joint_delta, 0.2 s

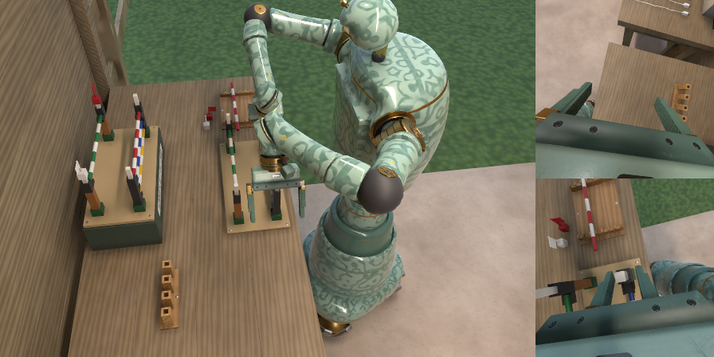R joints 111 20 -115 118 -124 118 145, 362 -160 139, 0 -50 -87, -100 1 0, 37. L joints 140 56 -121 120 149 -140 17, 397 367 293, 1 50 -87, 100 -1 1, 110. Torso joints 349. Base. Camera 517 1054 1188, -9 -67 -74, -99 14 0

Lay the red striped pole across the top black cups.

R516493513496515513491500 L500501500500500500500500 B500500500
